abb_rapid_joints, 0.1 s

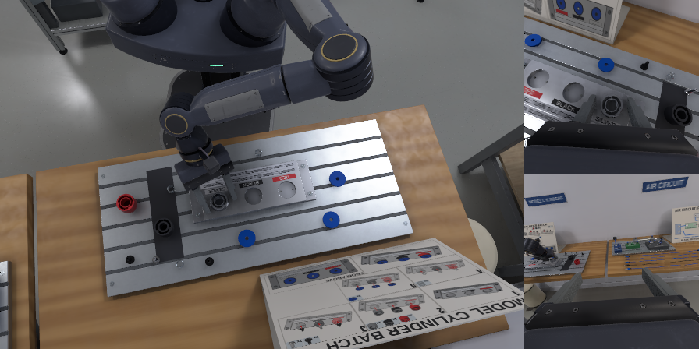R joints 91 1 -4 108 63 97 47, 237 -498 274, 91 30 -30, 31 -95 -2, 110. L joints 16 66 53 104 67 -86 118, 546 117 38, 52 35 -78, 56 -83 0, 56. Torso joints 534. Base. Camera 759 202 876, -32 1 -95, -10 99 4
T_ROB_R: MoveAbsJ [91.2,0.8,-4.0,107.8,63.4,97.3,46.7], vmax, fine, tool0;
T_ROB_R: g_MoveTo 110.0;
T_ROB_L: MoveAbsJ [15.6,66.4,53.0,103.9,67.0,-86.4,117.9], vmax, fine, tool0;
T_ROB_L: g_MoveTo 55.5;
Set_torso [534.5];
Set_base [0.0,0.0,0.0];

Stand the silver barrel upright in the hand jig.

T_ROB_L: MoveAbsJ [15.6,66.4,53.1,103.8,67.0,-86.4,117.8], vmax, fine, tool0;
T_ROB_L: g_MoveTo 55.6;
